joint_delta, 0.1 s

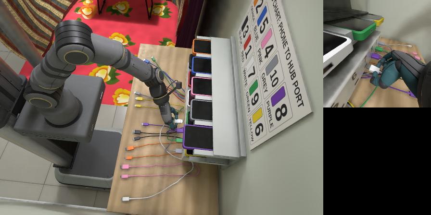R joints -6 32 14 114 102 -51 7, 522 16 65, 58 3 -81, -7 -99 -8, 6, tips 13 26 90, 15 52 92, 6 38 52. Torso joints 528. Base. Camera 459 -325 832, -1 46 -89, 99 10 4

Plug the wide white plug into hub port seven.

R501500501496504499494494t502511495i502489494m500500500
